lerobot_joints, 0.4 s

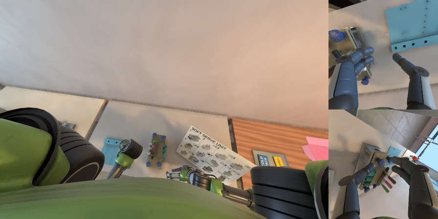R joints -85 -52 135 -17 -71 -27, 112 -29 194, -5 74 -67, -52 56 65, 37, tips 0 -28 146, 12 26 147, -12 26 146. L joints -23 -45 138 -40 -95 -88, 200 249 190, 0 0 -100, 31 95 1, 42, tips 0 30 146, 12 -29 146, -12 -29 147. Torso joints 791. Base. Camera 97 11 975, 50 8 -86, 16 -99 0
{"right_j1.pos": -84.7, "right_j2.pos": -51.5, "right_j3.pos": 135.5, "right_j4.pos": -17.0, "right_j5.pos": -70.7, "right_j6.pos": -26.5, "right_grip.pos": 29, "right_thumb_x.pos": 0.0, "right_thumb_y.pos": -27.6, "right_thumb_z.pos": 145.7, "right_index_x.pos": 11.5, "right_index_y.pos": 26.1, "right_index_z.pos": 146.8, "right_middle_x.pos": -11.5, "right_middle_y.pos": 26.3, "right_middle_z.pos": 146.2, "left_j1.pos": -22.6, "left_j2.pos": -45.1, "left_j3.pos": 137.7, "left_j4.pos": -40.4, "left_j5.pos": -94.8, "left_j6.pos": -88.2, "left_grip.pos": 33, "left_thumb_x.pos": 0.0, "left_thumb_y.pos": 30.1, "left_thumb_z.pos": 145.7, "left_index_x.pos": 11.5, "left_index_y.pos": -29.0, "left_index_z.pos": 146.4, "left_middle_x.pos": -11.5, "left_middle_y.pos": -28.9, "left_middle_z.pos": 146.6, "t1.pos": 790.9, "forward.pos": 0.0, "left.pos": 0.0, "turn_left.pos": 0.0}

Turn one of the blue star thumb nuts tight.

{"right_j1.pos": -85.3, "right_j2.pos": -51.8, "right_j3.pos": 135.5, "right_j4.pos": -17.2, "right_j5.pos": -70.5, "right_j6.pos": -25.8, "right_grip.pos": 29, "right_thumb_x.pos": 0.0, "right_thumb_y.pos": -27.8, "right_thumb_z.pos": 145.8, "right_index_x.pos": 11.5, "right_index_y.pos": 26.2, "right_index_z.pos": 146.8, "right_middle_x.pos": -11.5, "right_middle_y.pos": 26.5, "right_middle_z.pos": 146.1, "left_j1.pos": -23.3, "left_j2.pos": -45.2, "left_j3.pos": 137.8, "left_j4.pos": -40.3, "left_j5.pos": -95.3, "left_j6.pos": -87.7, "left_grip.pos": 33, "left_thumb_x.pos": 0.0, "left_thumb_y.pos": 30.1, "left_thumb_z.pos": 145.7, "left_index_x.pos": 11.5, "left_index_y.pos": -29.1, "left_index_z.pos": 146.3, "left_middle_x.pos": -11.5, "left_middle_y.pos": -29.0, "left_middle_z.pos": 146.5, "t1.pos": 790.9, "forward.pos": -38.9, "left.pos": -42.1, "turn_left.pos": 0.5}
